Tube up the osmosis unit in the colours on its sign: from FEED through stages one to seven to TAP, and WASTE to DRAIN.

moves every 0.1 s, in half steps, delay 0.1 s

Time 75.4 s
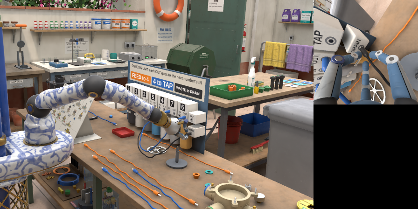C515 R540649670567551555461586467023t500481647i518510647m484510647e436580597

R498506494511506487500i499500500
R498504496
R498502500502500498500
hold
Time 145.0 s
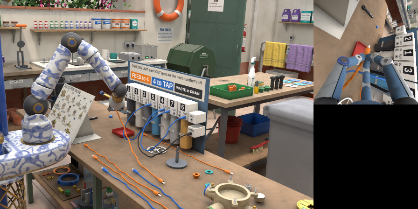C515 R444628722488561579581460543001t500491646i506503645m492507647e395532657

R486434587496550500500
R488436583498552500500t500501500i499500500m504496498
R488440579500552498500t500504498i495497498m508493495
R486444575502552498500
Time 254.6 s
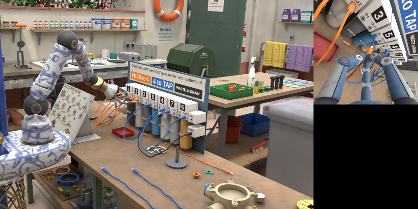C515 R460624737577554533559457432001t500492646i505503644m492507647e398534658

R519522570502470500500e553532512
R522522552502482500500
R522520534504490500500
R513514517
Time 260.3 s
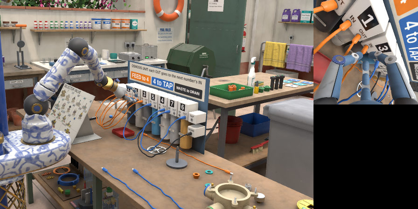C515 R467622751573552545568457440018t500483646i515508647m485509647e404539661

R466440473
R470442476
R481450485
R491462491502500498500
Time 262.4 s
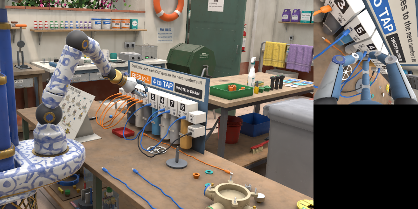C515 R489607710573551545567457440019t500483646i515508647m485509647e419530618

B500439500
B500441499
B500443500
B501447500
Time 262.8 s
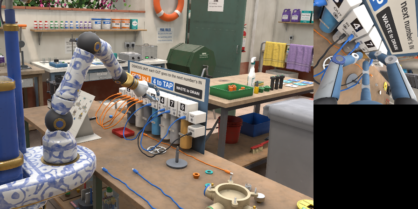C515 R505607691573551545567457440019t500483646i515508647m485509647e435530598

B501452500
R500500502 B500458500
B500464500
B500471500
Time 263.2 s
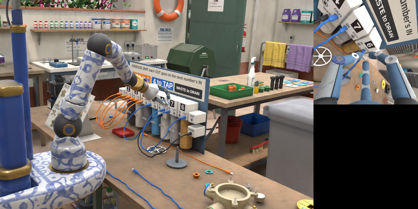C515 R517607676573551545567457440019t500483646i515508647m485509647e447530584

B500479500
B500487500
hold
hold
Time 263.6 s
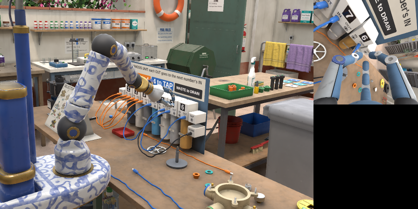C515 R521607671573551545567457440019t500483646i515508647m485509647e451530579

hold
hold
hold
hold
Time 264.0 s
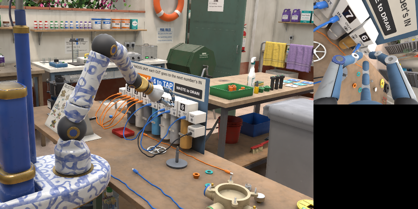C515 R520607672573551545567457440019t500483646i515508647m485509647e451530579

R500500498
R505504482502502504500
R511510465505502508500
R512520445509504515500
R511530427510506521500
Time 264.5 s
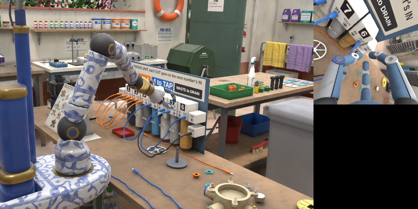C515 R522609665571554546569463437019t500483646i515508647m485509647e448529576

R507538410512508529500
R497544402513508537500
R485546405513506543500
R476548412511504545500
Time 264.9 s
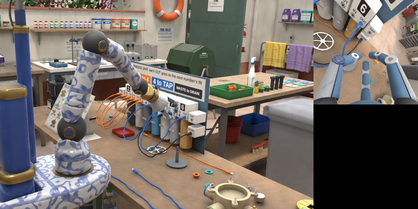C515 R521618646558566548571487431019t500483646i515508647m485509647e442526568

R470550418508502549500
R462552423508500553500
R455550432510496553500
R452552438510494555500
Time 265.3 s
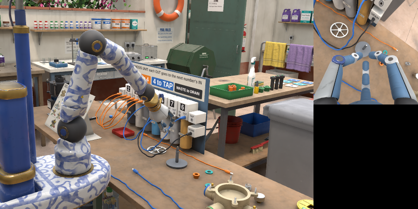C515 R513629630532579553570518431019t500483646i515508647m485509647e443526560

R452554444508492555500
R450558450508492557500
R449564454508492557500e584540450
R453570458510490555500e596554447
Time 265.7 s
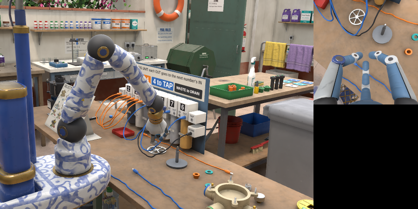C515 R501641619496581559560549437019t500483646i515508647m485509647e456532552

R457578463510492553500e604568452
R456582467508492551500e601580457
R464582471507494543500e591584465
R474578478506496533500
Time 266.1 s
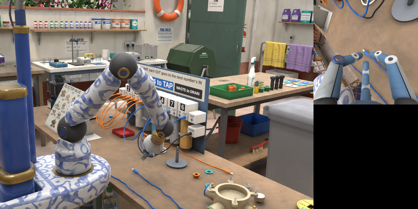C515 R491658612466569564541572444019t500483646i515508647m485509647e477548542

R481564489505498518500
R488546497501500508500
R496524500500500502500
R498508502
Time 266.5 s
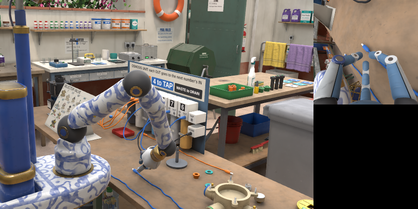C515 R488668610459564565534577446019t500483646i515508647m485509647e485558539

hold
hold
R495510510500498500500
R489520519
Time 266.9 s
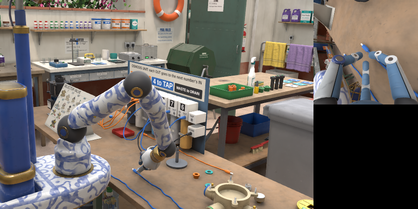C515 R488669611459564565535577446019t500483646i515508647m485509647e486559540

R484528525502496502500
R480530527502496502500
R484528521
R489524513502498500500
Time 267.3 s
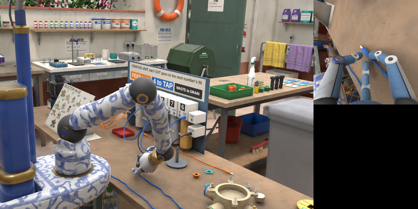C515 R484675616456563564535578448019t500483646i515508647m485509647e491565541

R493520508
R498518504500500500500t500502501i497499500m503498500
R500514502t500504500i495498500m504498500
R500512502t500505500m504500501
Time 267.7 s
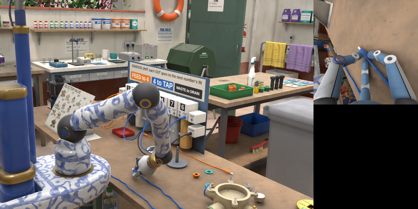C515 R483678617456562564535578449012t500485647i513503646m487503646e493568542

Rt500503500i496502501m504502501
Rt500500499i500504501m504502501
Rt500500499i500505501m503503501
Rt500506498i495502499m505502499
R500506502t500509497i492500497m507501497
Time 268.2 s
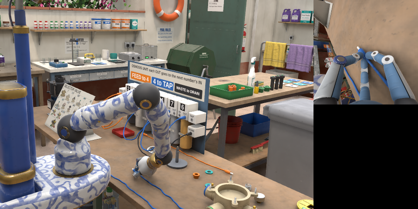C515 R483679617456562564535578449009t500484647i511501646m490501646e493568542

R500504502
R500488502
R500470502
R500446500
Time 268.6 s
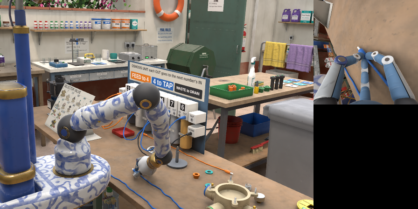C515 R483677617456562564535578448005t500489646i510504646m490503646e491566542

R500432500
R500428500
R500434500
R500446500i493498497
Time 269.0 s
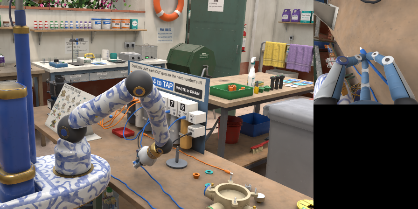C515 R483663617456563564536578448004t500491645i510504646m490504646e483553544

R500460500e476474498
R500478500
hold
hold
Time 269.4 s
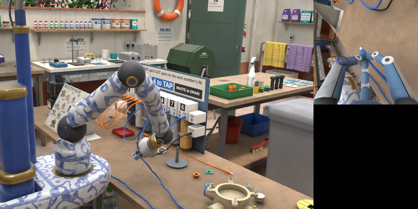C515 R483656617456563564536578448004t500492645i510504646m490504646e479549544

hold
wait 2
R500502500
hold
hold
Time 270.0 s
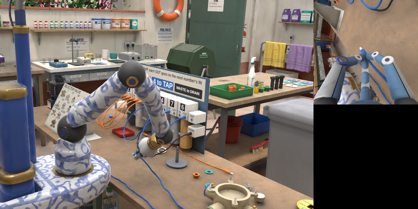C515 R483657617456563564535578448004t500492645i510504646m490504646e480550543

hold
R495484510
R492466521
R487452539498502500500
R484442555498506498500
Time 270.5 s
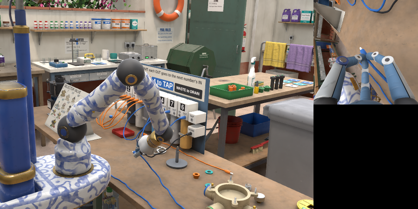C515 R482652620456563564535578448004t500492645i510504646m490504646e476545546

R482436575498512498500
R483434591498516498500
R484434603498522498500
R486438611498528498500
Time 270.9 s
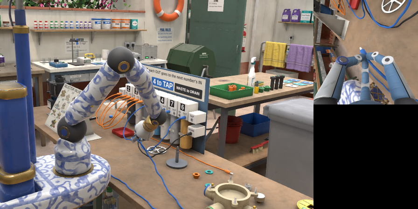C515 R479639637463565566532576443004t500492645i510504646m490504646e465536556

R489444616498532500500e459474543
R493450616498536500500e465482542
R495456616498540498500e471486542
R496462614500542498500e477490546
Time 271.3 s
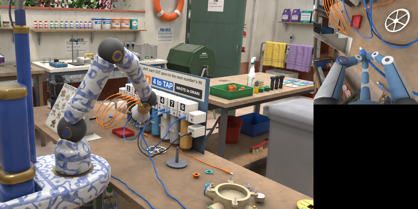C515 R477628661480568571518574435004t500492645i510504646m490504646e457531566

R500468612502546498500e484496549
R502474608502548498500e488502555
R502478602504550500500
R505484599506552498500
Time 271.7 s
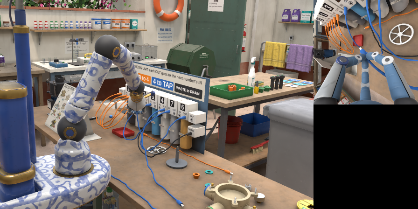C515 R477622684504568574496574432004t500492645i510504646m490504646e453531578

R505490593508552497500e499518570
R506496587508552497500e513528573
R508500579510554495500
R507508575511554493500
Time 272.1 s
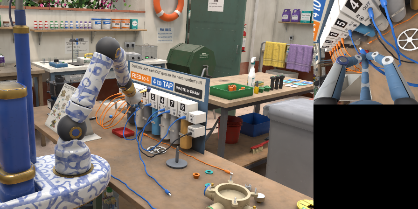C515 R479620703531564571474577442004t500492645i510504646m490504646e455536593

R507514569513552491500
R509520565513548489500
R514526557511540489500
R518532549507530490500
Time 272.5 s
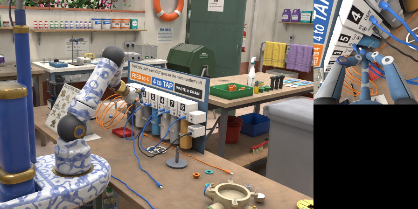C515 R481623717558556560461583460004t500492645i510504646m490504646e455548612

R523532536505520492500
R522528526
R515516513
hold
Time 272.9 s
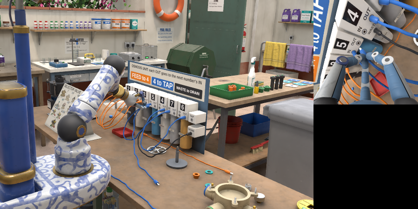C515 R485629724567552553460585467004t500492645i510504646m490504646e456556621

hold
hold
R502500500
R504500502500502500500
